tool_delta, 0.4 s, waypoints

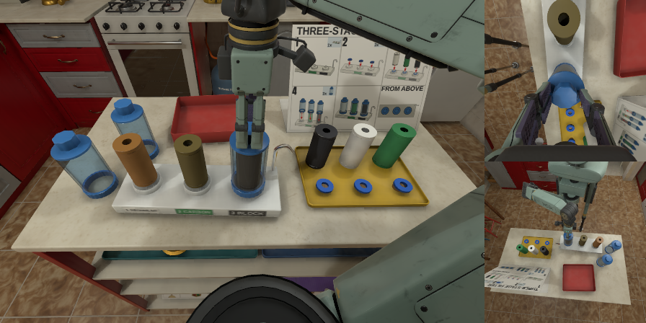R 14 260 315, 0 100 0, 5 0 100, 50. Base. Head 13 48. Camera 472, 0 74 67, 100 0 0

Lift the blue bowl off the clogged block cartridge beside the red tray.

R500500500500500500480 B500500500 E499500
